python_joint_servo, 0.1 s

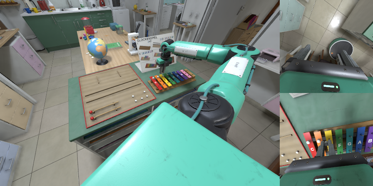R joints 69 94 -76 96 -89 82 24, 431 -661 101, 0 0 -100, -39 -92 -1, 13. L joints -6 115 18 114 117 -90 29, 442 445 319, 0 0 -100, 0 -100 0, 110. Torso joints 568. Base. Head -46 48. Camera 107 -58 577, 46 -48 -75, -72 -69 0
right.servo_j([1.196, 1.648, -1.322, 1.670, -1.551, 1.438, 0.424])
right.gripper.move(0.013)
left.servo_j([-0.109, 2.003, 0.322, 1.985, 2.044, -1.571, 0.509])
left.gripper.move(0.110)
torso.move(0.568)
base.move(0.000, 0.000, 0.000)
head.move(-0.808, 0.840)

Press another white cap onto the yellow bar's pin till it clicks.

right.servo_j([1.170, 1.658, -1.344, 1.655, -1.550, 1.393, 0.400])
right.gripper.move(0.000)
left.servo_j([-0.111, 2.004, 0.323, 1.984, 2.044, -1.570, 0.509])
